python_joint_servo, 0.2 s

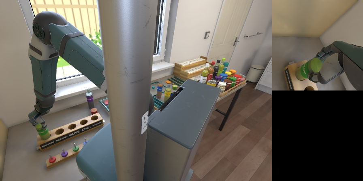R joints -16 48 109 -14 0, 598 165 931, 0 0 -100, 96 27 0, 38, tips 16 20 124, 22 74 125, 4 74 125. Torso joints 768. Base. Camera -153 281 1518, 51 -68 -53, -79 -61 2
arm.servo_j([-0.271, 0.836, 1.907, -0.248, -0.003])
arm.gripper.move(0.038)
arm.move_thumb(0.016, 0.020, 0.124)
arm.move_index(0.022, 0.074, 0.125)
arm.move_middle(0.004, 0.074, 0.125)
torso.move(0.768)
base.move(0.000, 0.000, 0.000)

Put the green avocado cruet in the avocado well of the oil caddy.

arm.servo_j([-0.272, 0.862, 1.901, -0.270, -0.002])
arm.gripper.move(0.024)
arm.move_thumb(0.017, 0.043, 0.118)
arm.move_index(0.020, 0.057, 0.121)
arm.move_middle(0.004, 0.066, 0.123)
